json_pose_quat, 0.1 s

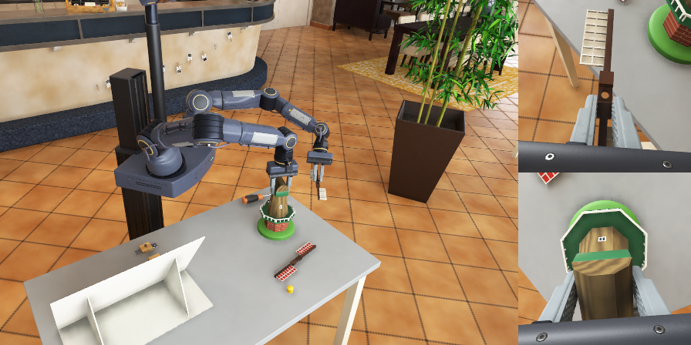R 537 -129 198, 0 0 -100, -86 -51 0, 51. L 661 116 127, 11 -66 -75, -98 -18 0, 15. Base. Camera 740 -1338 1018, -20 83 -52, 96 26 5
{"right": {"position": [0.537, -0.129, 0.198], "rotation": [0.000, -0.869, 0.495, 0.001], "gripper": 0.051}, "left": {"position": [0.661, 0.116, 0.127], "rotation": [0.230, 0.717, -0.599, 0.272], "gripper": 0.015}, "base": [0.000, 0.000, 0.000]}

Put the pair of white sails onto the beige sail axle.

{"right": {"position": [0.537, -0.129, 0.199], "rotation": [0.000, -0.869, 0.495, 0.002], "gripper": 0.041}, "left": {"position": [0.655, 0.111, 0.132], "rotation": [0.203, 0.690, -0.644, 0.261], "gripper": 0.000}}
